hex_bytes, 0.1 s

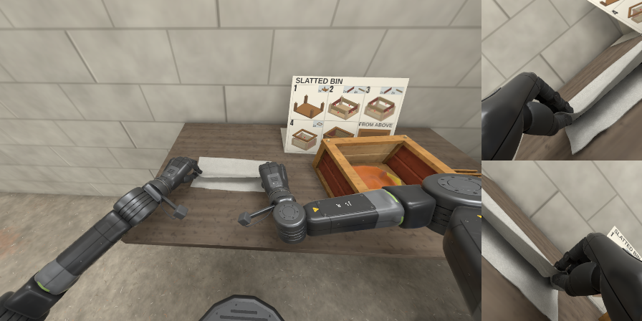R 81 431 362, 5 75 66, -21 -64 74, 0, tips 16 42 124, 24 51 126, 3 45 124, -10 43 56, -22 42 51. L -160 431 380, 23 77 59, -32 64 -70, 0, tips 16 -39 125, 25 -49 125, 6 -47 125, -11 -43 56, -22 -42 51. Base. Head 3 35. Camera 469, -1 70 71, 100 1 0

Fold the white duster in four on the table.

8157CD7E77F57FF7FFFFF80080080080080080080080080080080080080080080080A8397EA817823808FFF800800800800800800800800800800800800800800800800800800800800
